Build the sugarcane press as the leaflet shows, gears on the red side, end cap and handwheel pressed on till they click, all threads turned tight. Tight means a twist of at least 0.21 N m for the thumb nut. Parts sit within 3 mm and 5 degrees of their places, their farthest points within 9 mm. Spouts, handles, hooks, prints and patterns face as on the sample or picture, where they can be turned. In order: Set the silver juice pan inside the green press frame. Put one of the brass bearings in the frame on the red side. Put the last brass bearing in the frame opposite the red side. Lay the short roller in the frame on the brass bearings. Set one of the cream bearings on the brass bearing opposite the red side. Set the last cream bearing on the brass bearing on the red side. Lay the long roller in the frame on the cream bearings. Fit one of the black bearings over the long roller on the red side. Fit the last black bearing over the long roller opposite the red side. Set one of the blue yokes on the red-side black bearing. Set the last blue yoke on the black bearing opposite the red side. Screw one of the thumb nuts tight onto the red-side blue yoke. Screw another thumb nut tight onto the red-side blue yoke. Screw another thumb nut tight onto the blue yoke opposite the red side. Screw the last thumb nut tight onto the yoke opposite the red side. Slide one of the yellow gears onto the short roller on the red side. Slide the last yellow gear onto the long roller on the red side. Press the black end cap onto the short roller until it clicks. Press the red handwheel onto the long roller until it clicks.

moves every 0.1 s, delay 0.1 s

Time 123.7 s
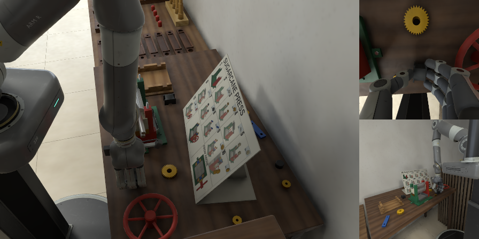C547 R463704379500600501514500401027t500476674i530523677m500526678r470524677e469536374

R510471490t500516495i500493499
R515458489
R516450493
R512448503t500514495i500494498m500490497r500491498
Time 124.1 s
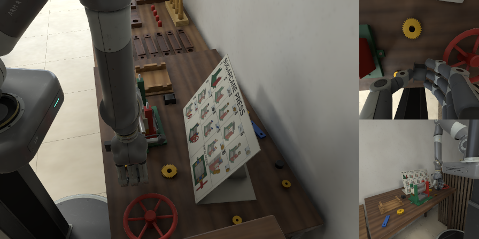C547 R466695376500600501514500401027t500475675i530523677m500526678r470524677e458525373

R507449515t500513495r500492498e444465518
R502452525499498501500t500512496i500495498m500491498r500493498e445472516
R498456532499493501500e448477512
R495459538500491500500t500511497i500496499
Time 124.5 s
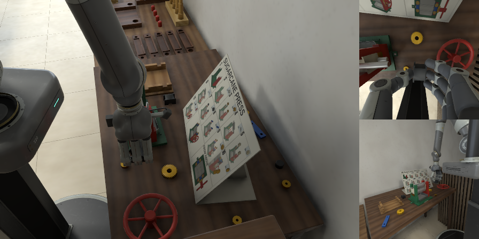C547 R470670381500600501515501401028t500475675i530523677m500526678r470524678e434509379

R494463542500492500500m500492498
R495468545499495501500
R496474549t500511496r500494498
R497483548t500510497i500496499
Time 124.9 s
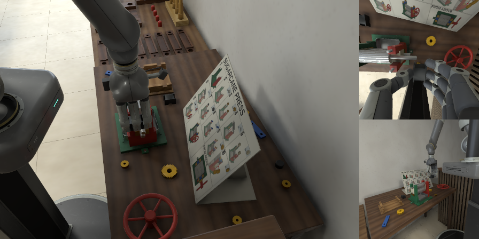C547 R468654398500600500525500403028t500475675i530523677m500526678r470524678e415503380

R498495540m500493498
R499503527t500509497i500497499
R500507514r500495499
R501506506
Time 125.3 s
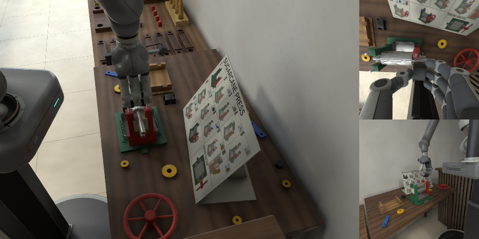C547 R467650416500600499526499403028t500475675i530523677m500526678r470524678e415503385

R500503501
hold
R500500500501500500500
R500500500
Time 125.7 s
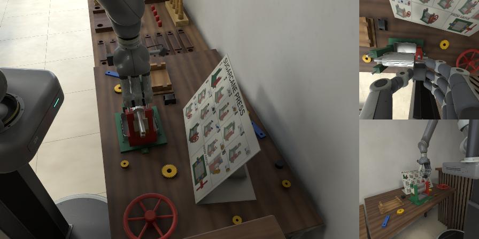C547 R467652417500600499526500403028t500475675i530524677m500526678r470524678e416504386

hold
hold
R500507501499498500500
R500515502498497500500
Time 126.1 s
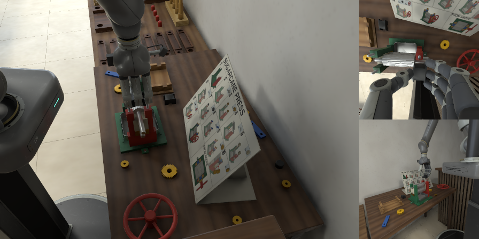C547 R467652417500600500526500403028t500475675i530524677m500526678r470524678e416504386

R500519502
R500517501
R499511499
R499506499
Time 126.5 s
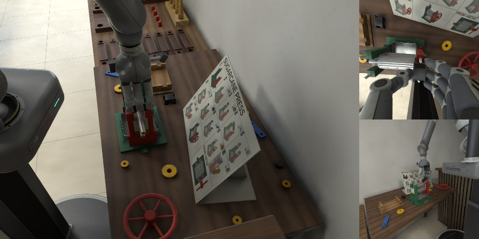C547 R467659418499600498528498404028t500475675i530524677m500526678r470524678e421507392

R500504500
R500503500
hold
hold
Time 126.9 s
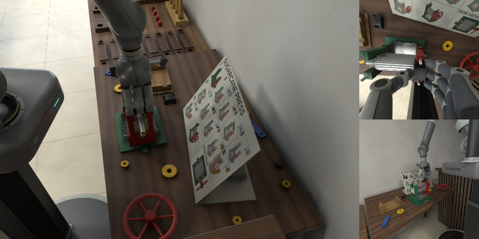C547 R467661418500600498528499404028t500475675i530524677m500526678r470524678e423508393

R500500500
hold
R500501500
R500505499
R500509499
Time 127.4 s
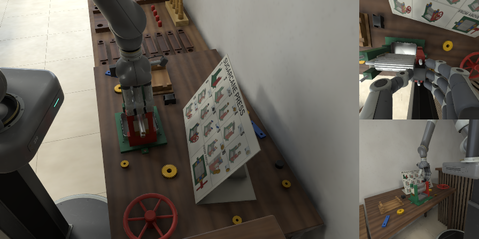C547 R467662418500600498528499404028t500475675i530524677m500526678r470524678e423508393

R500508500
R500504500
R500503500
R500503500
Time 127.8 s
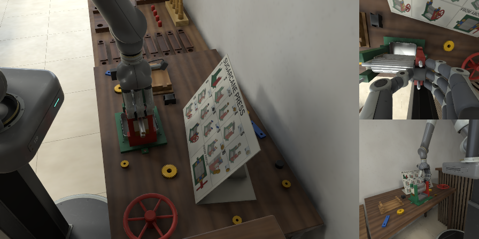C547 R467665418500600498528499404028t500475675i530524677m500526678r470524678e426509395

hold
hold
R500501500t500506498i500498500m500494499r500496499
Rt500502500i500499500m500498500r500499500
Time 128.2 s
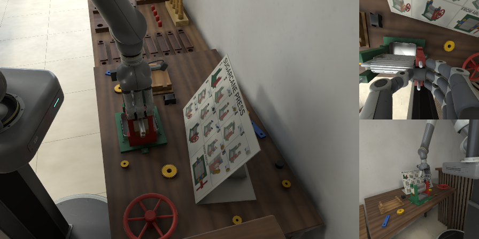C547 R467665418500600499528499404028t500475675i530524678m500526678r470524678e426510395

R500502500t500499500i500501500m500501500r500501500
R500501500t500498500i500502500m500502500r500502500
R500497500t500496500i500503499m500503499r500503499
R500491501t500495500i500504499m500504499r500504499
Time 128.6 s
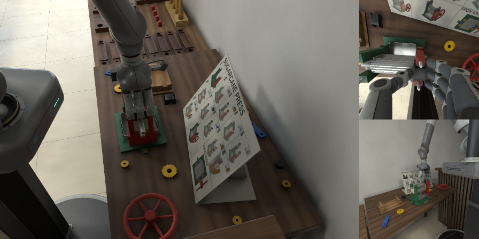C547 R467665418500600499528499404031t500474675i530526678m500528679r470526679e426510395

R502477503t500492501i500506500m500505500r500507500
R505466508m500502500r500505500
R512467521m500501500
R518477535
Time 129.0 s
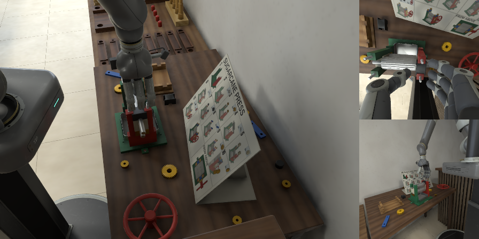C547 R469654421500600499528499404042t500467676i530531678m500533678r470532678e420506391

R520496544t500499500
R518513545
R515525542
R513532539
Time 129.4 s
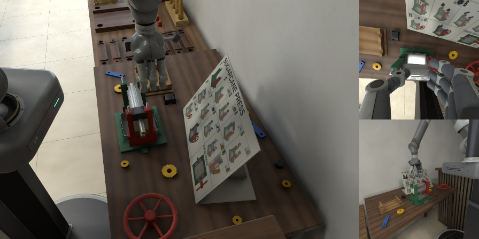C547 R477655439499600498528498404044t500466676i530532678m500533678r470533678e424510399

R512536537
R512538535
R512540533501503499500
R512540532502505499500
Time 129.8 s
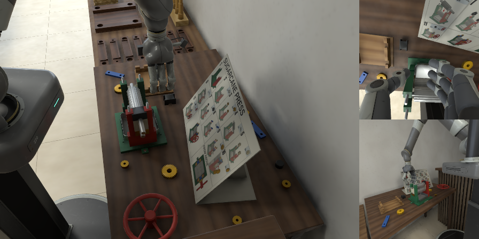C547 R483670455499600498528498404044t500466676i530532678m500533678r470533678e434523415

R513541532502505499500
R512540530502504499500
R510535525502503499500
R508528519
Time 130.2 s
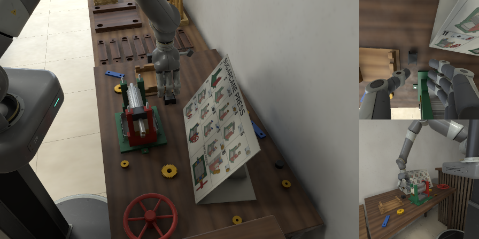C547 R488688469499600499521499402044t500466676i530532678m500533678r470533678e442539428

R505519511
R502512506
R501507503
hold
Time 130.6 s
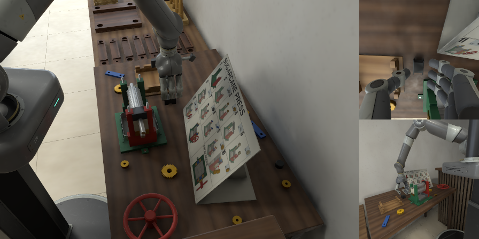C547 R490696473500600500520500402044t500466676i530532678m500533678r470533678e445548433

R500501500
hold
hold
R500506500
R500512500
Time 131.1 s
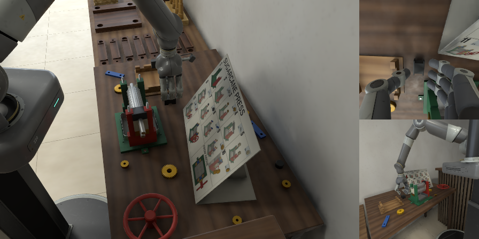C547 R490696474500600500520500402044t500466676i530532678m500533678r470533678e445549433

R500515500
R500514500
R500510500500501500500
R500506500
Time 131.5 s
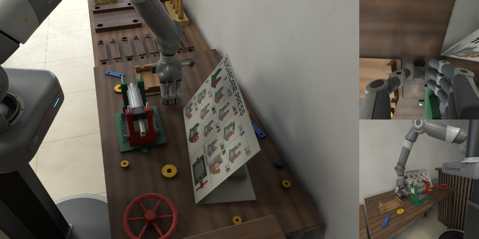C547 R490703474500600500520500402044t500466676i530532678m500533678r470533678e446553435

R500504500
R500503500
hold
hold
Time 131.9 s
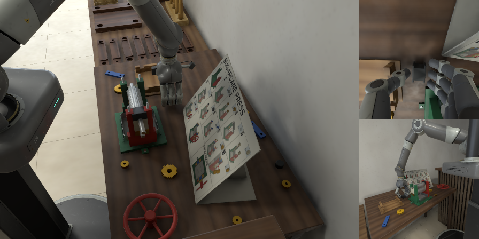C547 R490704474500600500520500402044t500466676i530532678m500533678r470533678e447555435

hold
Rt500505500i500496500m500495500r500495500
hold
Rt500505500i500496500
Rt500505500i500496500m500496500r500496500
Rt500505500i500496500m500496500r500496500
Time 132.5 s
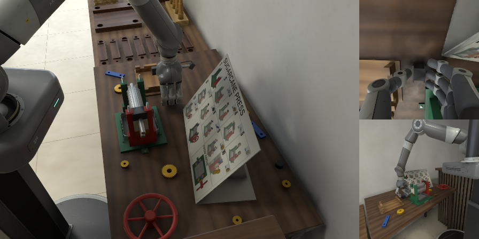C547 R490704474500600500520500402035t500470676i530528678m500528678r470528678e447555435

Ri500496500m500496500r500496500
Rt500506498i500498499
Rt500514495i500495498m500493498r500495498
R500499499t500518493i500493498m500491497r500492497
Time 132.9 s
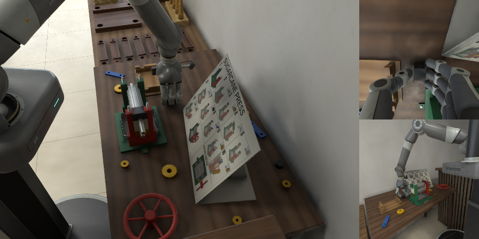C547 R490704474500600500520500402030t500473676i530524678m500526678r470525678e447555435

R499496499t500515495i500494499r500493498
R499484499i500494499m500489497r500492498
R499467499
R497454497t500513496m500490497r500493498
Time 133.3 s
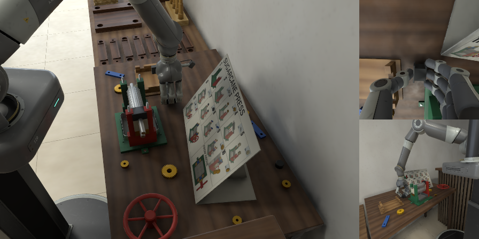C547 R490701474500600500520500402028t500475675i530523677m500526678r470524678e446552434

R495447494500499500500t500512496e485462481
R493446491500498500500i500496498m500491497r500494498e484461477
R491446488499498500500t500511497i500496499e481462476
R487448485499498501500e479463476
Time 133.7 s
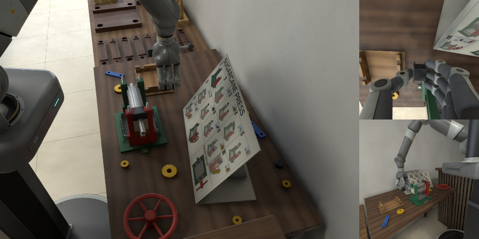C547 R488680471501600501521501402028t500475675i530523677m500526678r470524678e439536426

R484449483499498501500e477464474
R480452481499498501500m500492498r500495499
R475455480499498500500t500511496
R467465481499498500500
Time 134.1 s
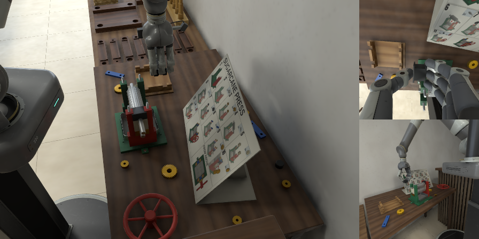C547 R481657464500600501524500403028t500475676i530523677m500526678r470524677e429520415

R457480482499498501500t500510497i500497499r500495499
R456495483t500509497m500492498
R465506485
R477511489
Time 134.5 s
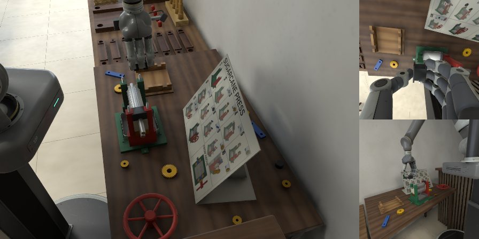C547 R464647456501600500526500403028t500475675i530523677m500526678r470524678e416509403

R488510494
R495506498
R499503499
hold
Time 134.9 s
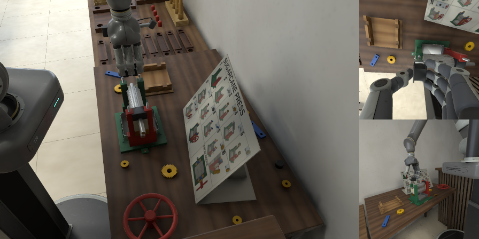C547 R457651453500600500526500403028t500475675i530523677m500526678r470524678e415509403

hold
R500500500t500508498r500496499
hold
hold
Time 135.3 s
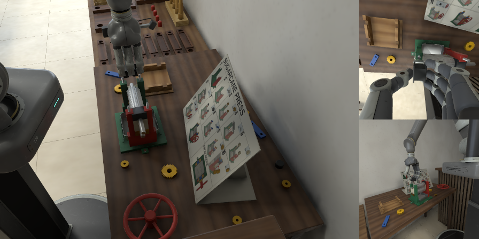C547 R457652453500600500526500403028t500475675i530523677m500526678r470524678e415509403

R500508502499499499500m500493498
R500516503497499499500
R500518503
R500517501t500508498i500498500
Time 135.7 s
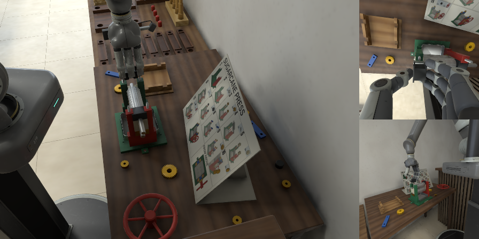C547 R457655454501600498527497404028t500474676i530523677m500526678r470524678e416511407

R500512499
R500507499
R500504500t500507498
R499503500i500498499m500494498r500497499
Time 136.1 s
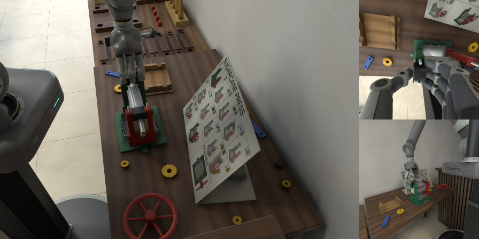C547 R458661454501600497527497404028t500474676i530523678m500526678r470524678e418513411

Rt500506498
hold
Ri500499500
hold
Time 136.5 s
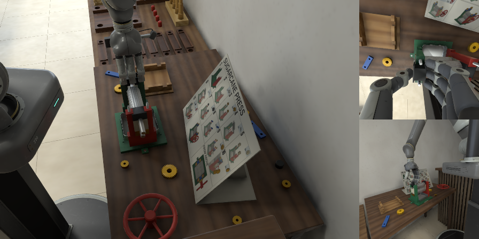C547 R457662454501600497527497404029t500474676i530523677m500526678r470524678e418514411

R500501500
R500505500
R500508500
R500506500
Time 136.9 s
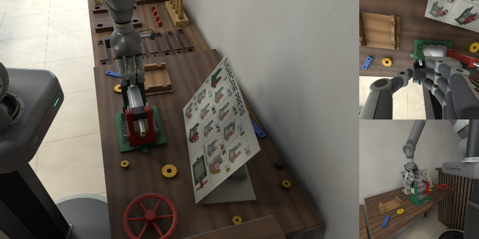C547 R457662454501600497527497404029t500474676i530524678m500526678r470524678e419514412

R500503500
R500503500t500507498i500497499
R500503500
R500502500
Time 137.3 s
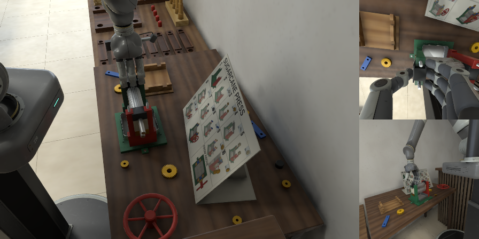C547 R457665454501600497527497404029t500474676i530524678m500526678r470524678e419515413

hold
hold
R500500500t500506498i500498499m500495498
R500501500t500502500i500499500m500498500r500499500
Rt500499500i500501500m500501500r500501500
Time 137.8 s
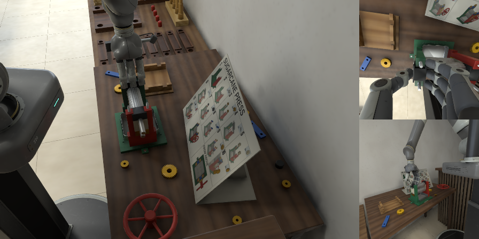C547 R457666454501600497527497404029t500474676i530523677m500526678r470524678e420515413

R500499500t500498500i500502500m500502500r500502500
R500497499t500497500i500504500m500504500r500504500
R500493499t500496500i500505500m500504500r500505500
R500483498t500495499
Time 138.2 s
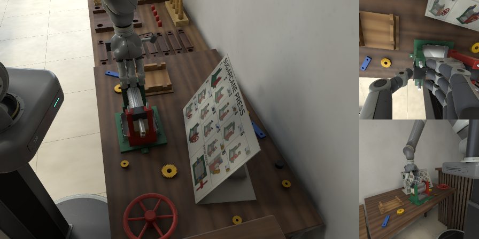C547 R457665454501600497527497404034t500472676i530526677m500529678r470527678e420515413

R499475497i500503500m500501500
R499474499
R499477502t500499500
R501483503
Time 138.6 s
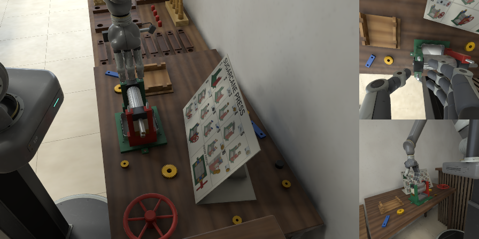C547 R457655453501600497527497404040t500468675i530530678m500531678r470531678e416511407

R501490501
R501495500
R501497500
hold
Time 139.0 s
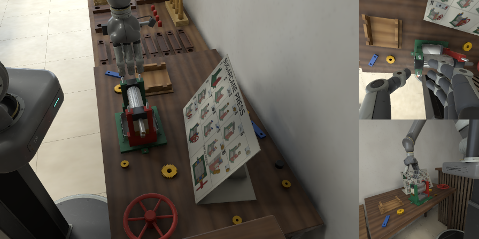C547 R457651454501600497527497404041t500467676i530530678m500531678r470531678e414509404

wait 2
Rt500497502i500506502m500502501r500505501
Rt500483505i500524505m500517504r500521503
Rt500461506i500557500m500537505r500560498
Rt500447500i500573488m500546501r500577486
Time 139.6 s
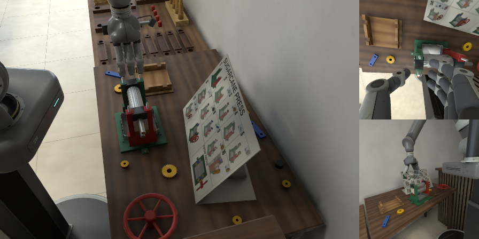C547 R457650454501600497527497404048t500463678i530537680m500535680r470537679e414509404

Rt500453495i500563480m500543496r500564481
Rt500472493i500541478r500534484
Rt500487495i500521485m500513496r500518487
Ri500511491r500511491
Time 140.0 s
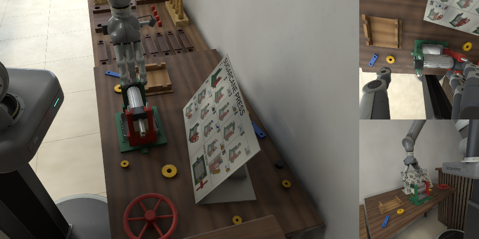C547 R457650454501600497527497404151t500412678i530614666m500586680r470614665e414509404

Rt500497499
R503498498500497500500t500507500m500492500
R510494496500493500500t500512500m500488500r500501499
R521492493499487501500m500489500
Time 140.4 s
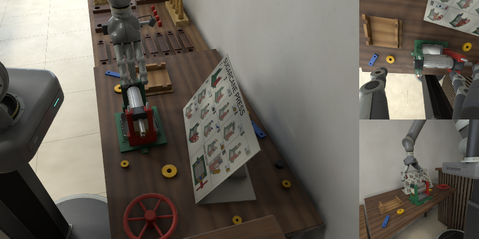C547 R458650454501600497529497404152t500409676i530624657m500588678r470624657e414509404

R533491488499481501500t500509499m500490499
R539492485499476501500t500507499m500489499
R540492485499475501500t500507500m500489500
R539493486498475501500t500507500m500488500
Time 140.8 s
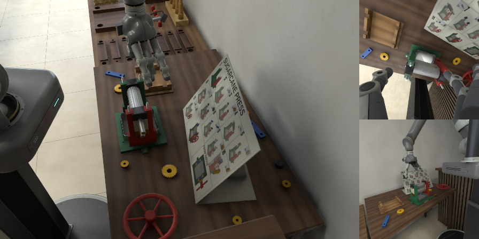C547 R471646449501600496554496416127t500422676i530624657m500572678r470624657e419509401

R537493488498475501500t500507500m500495500
R536492488498475501500t500508500m500495500
R534490487499475500500t500508500m500496500
R533490487499475500500m500499500
